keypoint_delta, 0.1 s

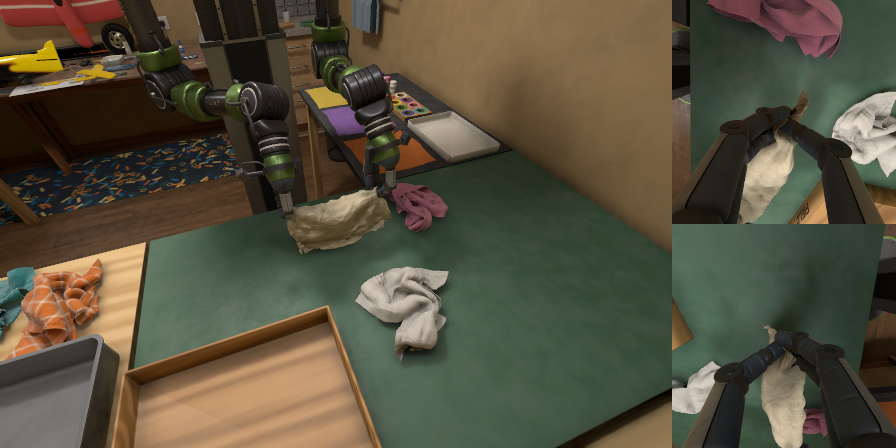R -129 465 519, 0 100 0, -28 0 96, 0, tips 0 -6 145, 12 -1 145, -12 6 147. L 88 464 585, 0 100 0, 55 -1 -84, 0, tips 0 3 144, 12 -3 146, -12 -7 148. Base. Camera 600, -3 70 72, 100 4 0

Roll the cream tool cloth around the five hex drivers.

R478485498499499499500499499t500527484i500483490m500476487 L478486498499499501499499501t500476484i500520489m500524487 B500500500
